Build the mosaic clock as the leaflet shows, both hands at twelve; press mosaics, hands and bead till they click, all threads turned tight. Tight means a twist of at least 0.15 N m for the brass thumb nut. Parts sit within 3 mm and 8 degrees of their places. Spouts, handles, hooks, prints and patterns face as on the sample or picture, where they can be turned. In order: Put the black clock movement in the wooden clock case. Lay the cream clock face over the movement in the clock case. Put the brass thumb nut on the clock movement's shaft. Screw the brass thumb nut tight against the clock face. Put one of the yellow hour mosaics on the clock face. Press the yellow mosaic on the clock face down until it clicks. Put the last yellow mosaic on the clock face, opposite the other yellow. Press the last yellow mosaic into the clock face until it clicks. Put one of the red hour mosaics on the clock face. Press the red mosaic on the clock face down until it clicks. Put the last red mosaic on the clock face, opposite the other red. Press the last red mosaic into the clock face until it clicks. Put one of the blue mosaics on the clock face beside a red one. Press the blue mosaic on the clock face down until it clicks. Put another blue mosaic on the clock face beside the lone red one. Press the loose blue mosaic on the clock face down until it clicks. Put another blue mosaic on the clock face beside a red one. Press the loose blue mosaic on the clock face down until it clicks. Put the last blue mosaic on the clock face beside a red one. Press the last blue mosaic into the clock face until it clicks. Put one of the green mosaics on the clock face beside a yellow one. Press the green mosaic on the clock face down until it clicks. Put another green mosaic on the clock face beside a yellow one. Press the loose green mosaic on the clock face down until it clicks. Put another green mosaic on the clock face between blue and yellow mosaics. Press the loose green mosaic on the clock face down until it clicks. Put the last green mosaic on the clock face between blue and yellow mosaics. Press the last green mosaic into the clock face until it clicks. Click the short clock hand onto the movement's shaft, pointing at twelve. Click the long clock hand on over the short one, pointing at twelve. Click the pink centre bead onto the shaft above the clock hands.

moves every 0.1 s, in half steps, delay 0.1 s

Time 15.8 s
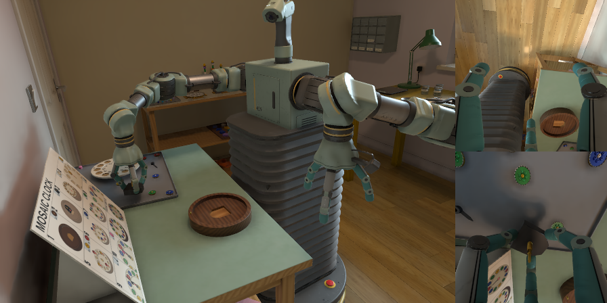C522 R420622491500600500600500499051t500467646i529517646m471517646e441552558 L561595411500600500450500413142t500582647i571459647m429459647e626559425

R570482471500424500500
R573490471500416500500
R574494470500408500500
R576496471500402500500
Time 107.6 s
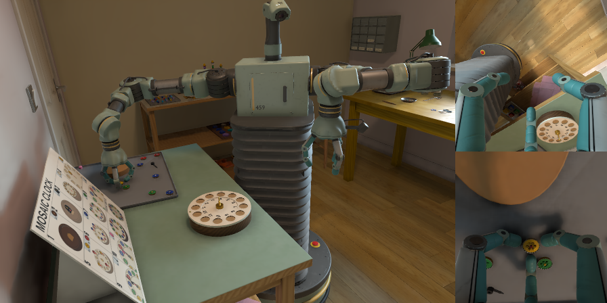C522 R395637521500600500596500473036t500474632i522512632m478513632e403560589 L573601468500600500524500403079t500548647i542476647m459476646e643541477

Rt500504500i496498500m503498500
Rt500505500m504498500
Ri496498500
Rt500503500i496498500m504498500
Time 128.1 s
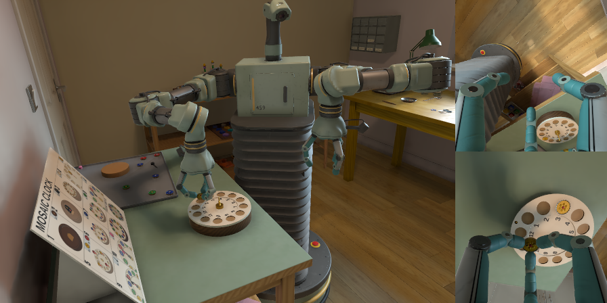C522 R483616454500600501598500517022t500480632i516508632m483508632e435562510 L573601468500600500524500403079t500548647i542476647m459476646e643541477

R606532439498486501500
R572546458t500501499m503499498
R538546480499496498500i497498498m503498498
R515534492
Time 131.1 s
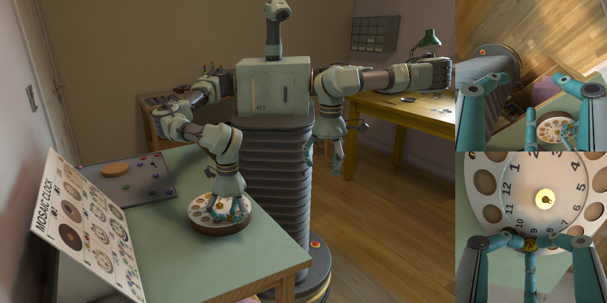C522 R501628444500600501598500520025t500478632i517509632m483508632e455569497 L574601468500600500524500403079t500548647i542476647m459476646e643541477

Rt500499500i502502500m498502500
hold
Ri501501500m499502500
Ri501501500
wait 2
R500492503
R497486503t500504500i497499500m503498500
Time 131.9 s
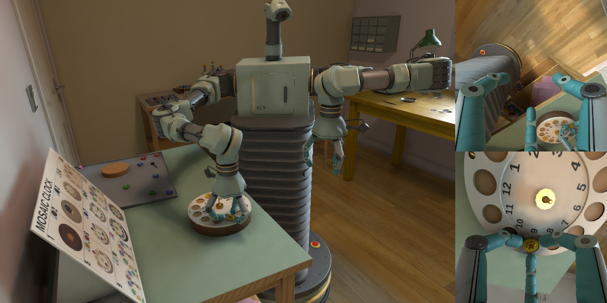C522 R501628443500600501598500520031t500476632i521511632m480512632e455569497 L574601468500600500524500403079t500548647i542476647m459476646e643541477

Rt500505500i496498500
R497490503m504498500
Rt500503500i496498500m504498500
R500496503t500503500i496498500m504498500
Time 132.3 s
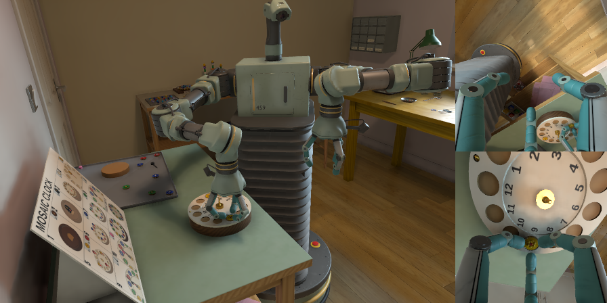C522 R500627443500600500598500520024t500481632i518510632m482510632e455568498 L574601468500600500524500403079t500548647i542476647m459476646e643541477

Rt500503500i496498500m504498500
Rt500499500i499500500m500500501
Rt500504497i494497496m506497496
Rt500502500i499499500m501499500
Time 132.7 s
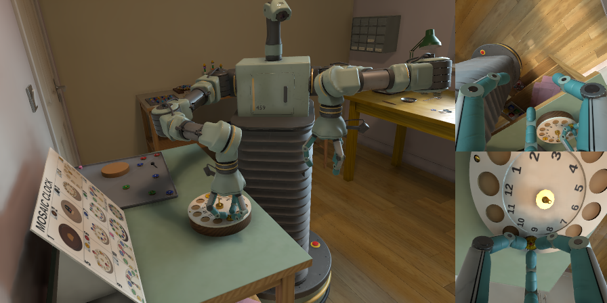C522 R500626443500600501598500520017t500483632i514508632m486508632e455568497 L574601468500600500524500403079t500548647i542476647m459476646e643541477

Rt500503499i495497497m505497497
Rt500507496i490494493m510494493
Rt500501500i499499500m501499500
R500498503t500498503i505503504m496502504
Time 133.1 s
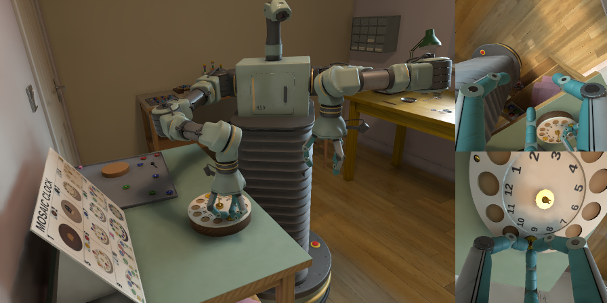C522 R500626443500600501598500520005t500487630i508505629m492505629e455568497 L574601468500600500524500403079t500548647i542476647m459476646e643541477

Ri506504505
Rt500498502
R500502503
R500506503m499501500
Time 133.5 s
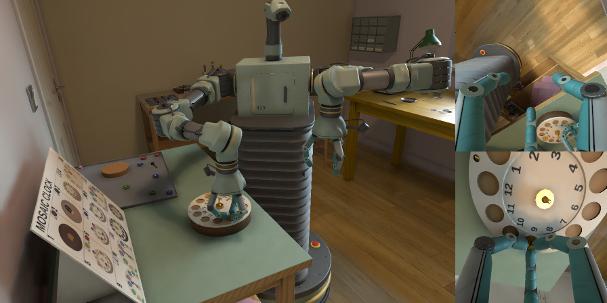C522 R500627443500600501598500520012t500486633i512507632m488506632e455568497 L574601468500600500524500403079t500548647i542476647m459476646e643541477

R500512503
R500516503
R500520503500502500500
R500522503
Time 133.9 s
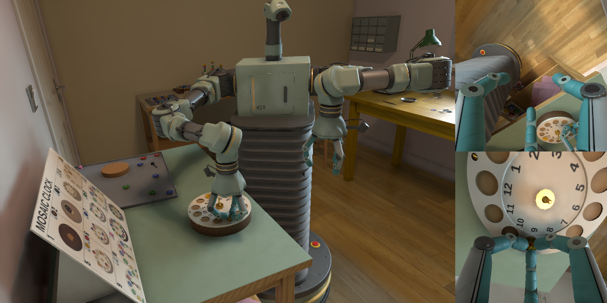C522 R500627443500600500598500520012t500486632i512507632m488507632e455568498 L573601468500600500524500403079t500548647i542476647m459476646e643541477

hold
Rt500494502i505504502m494504502
R500514503t500492502i506504502m493504502
R500508503t500491503i507505503m492505503
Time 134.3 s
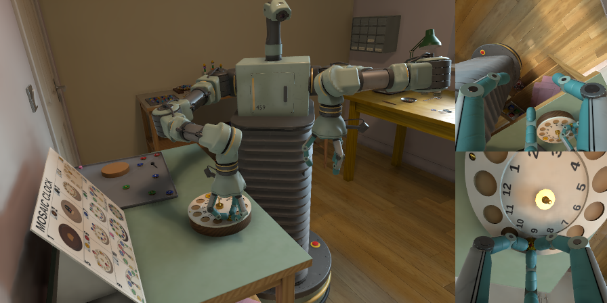C522 R500628443500600500598500519013t500486630i513507631m488507631e455569498 L573601468500600500524500403079t500548647i542476647m459476646e643541477

R497494503t500491505i507505504m493505504
R497480503t500492506i506505504m494504504
R497476503t500494505m500500501
R498474504t500498502i499499500m502498499
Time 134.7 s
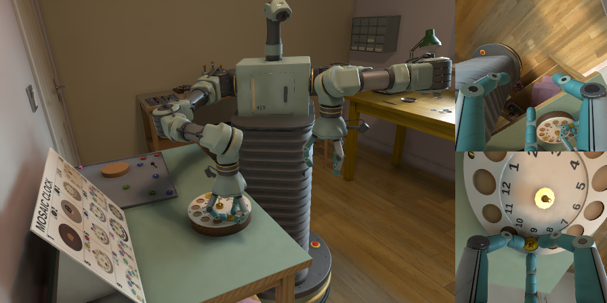C522 R501628443500600500598500519029t500478633i519511633m480512634e455568497 L574601467500600500524500403079t500548647i542476647m459476646e643541477

Rt500503498m503498498
Rt500504498i497498499
Rt500504498i498499499
Rt500502499
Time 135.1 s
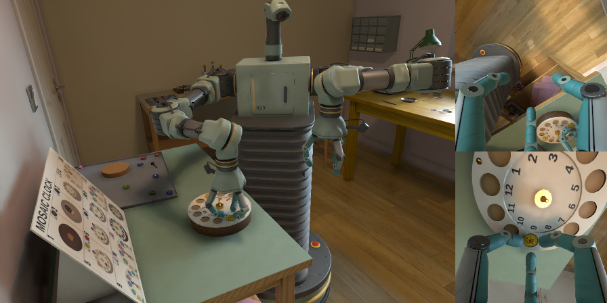C522 R501625444500600500598500519027t500478634i518511634m482510633e455567497 L574601468500600500524500403079t500548647i542476647m459476646e643541477

hold
hold
R500490503
R498482504
R495462510
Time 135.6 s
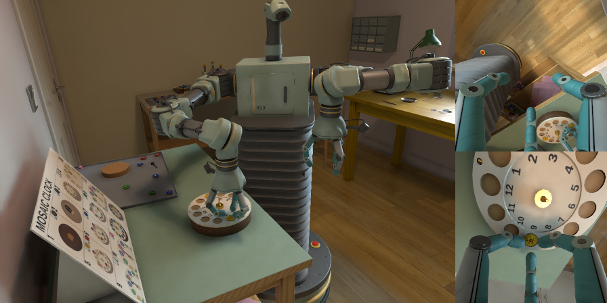C522 R501624444500600500598500519025t500480633i518510633m482510632e455566497 L574601468500600500524500403079t500548647i542476647m459476646e643541477

R487444522
R469440553
R447448589
R430468620500498500500t500502499i496498498m503498498
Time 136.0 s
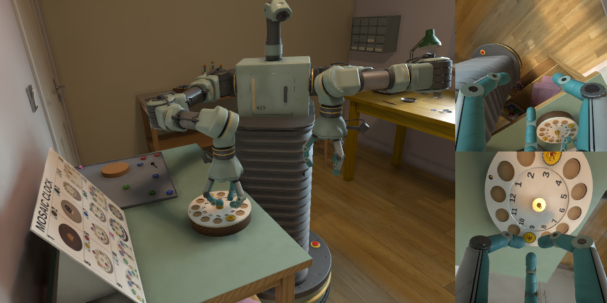C522 R498617448500600500598500519025t500480633i517510633m482510632e452562499 L574601467500600500524500403079t500548647i542476647m459476646e643541477

R418484638t500499500i499499500m501500500
R412494646500496500500t500502499i496498498m503498499
R408498647t500500501i501500501m500500501
R399498639503496500500
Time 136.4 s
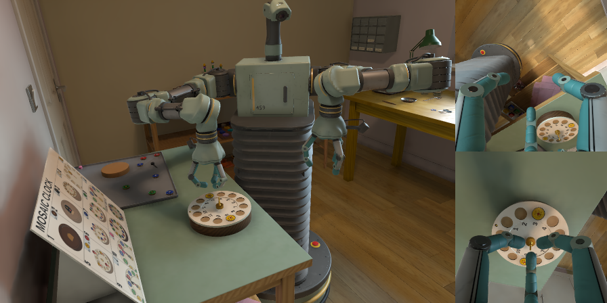C522 R485614469500600499598500520020t500481632i515509632m484509632e433561511 L573601468500600500524500403079t500548647i542476647m459476646e643541477

R388498630503496500500i502501501
R376498616503494500500
R368498607
R365498604500494500500
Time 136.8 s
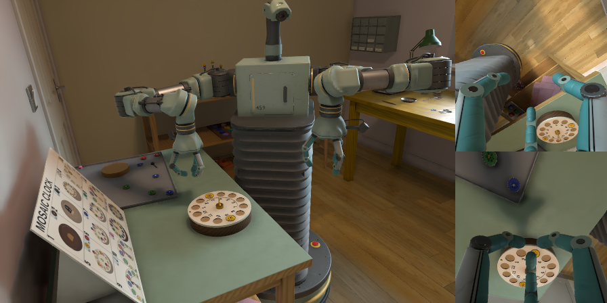C522 R467614489500600500597500523022t500481633i516509633m484509632e416561533 L573601468500600500524500403079t500548647i542476647m459476646e643541477

R367498606500494500500
R371498610501494502500
R373498613501494502500
R376498616501494502500
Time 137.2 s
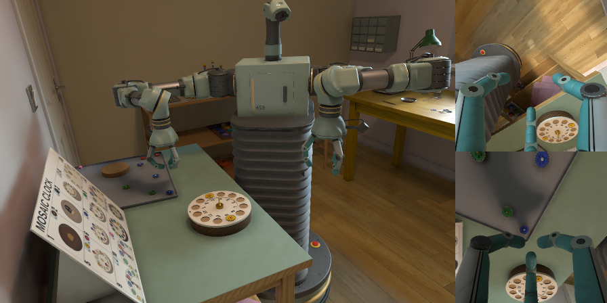C522 R445614506500600500597500526022t500481633i517510633m484509632e405559560 L573601468500600500524500403079t500548647i542476647m459476646e643541477

R380498618500492500500
R391498627
R404498637501494502500
R432496650501494502500
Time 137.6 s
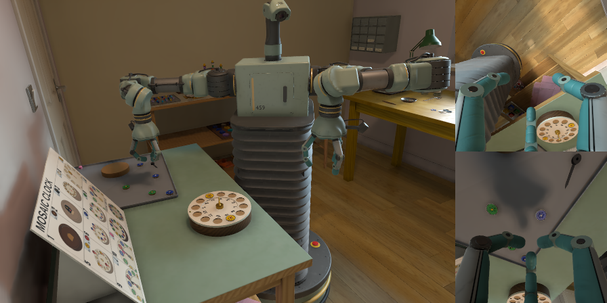C522 R425614526501600500596499529022t500481633i517510633m484509632e403557590 L573601468500600500524500403079t500548647i542476647m459476646e643541477

R458496659501494502500
R483496666501494502500e571480669
R494498670501494502500e588482667
R500498670500494500500e605482663
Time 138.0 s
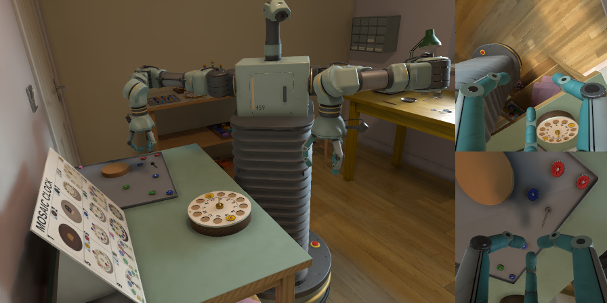C522 R418614551500600500595500532022t500481633i517510633m484509632e411554618 L573601468500600500524500403079t500548647i542476647m459476646e643541477

R500504667e618480650
R500530649500496500500e613490627
R502560623e594502593
R502578581e559516555
